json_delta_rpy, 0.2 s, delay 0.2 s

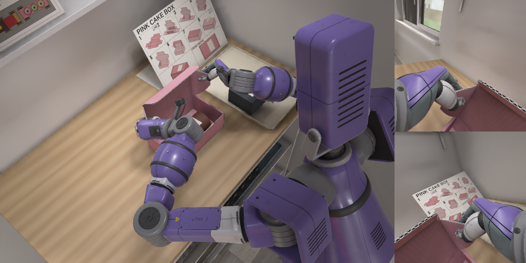R 628 -132 189, 65 42 -63, 55 -84 1, 0, tips 15 39 123, 22 52 126, 4 53 125, -12 56 121. L 620 140 188, 68 -38 -63, -50 -87 -1, 0, tips 14 -41 123, 21 -54 125, 4 -54 125, -12 -56 121. Base. Camera -63 572 1178, 43 -42 -80, -72 -70 -2

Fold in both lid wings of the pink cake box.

{"right": {"position": {"x": -12.1, "y": 5.8, "z": -7.6}, "rotation": {"roll": 0.0, "pitch": -2.4, "yaw": -2.5}, "index": {"index_x": 0.3, "index_y": 2.9, "index_z": 0.5}, "middle": {"middle_x": 0.7, "middle_y": 1.3, "middle_z": 0.4}}, "left": {"position": {"x": -10.8, "y": -6.0, "z": -8.3}, "rotation": {"roll": -0.2, "pitch": -2.2, "yaw": 2.5}, "middle": {"middle_x": 0.5, "middle_y": -1.6, "middle_z": 0.7}}}
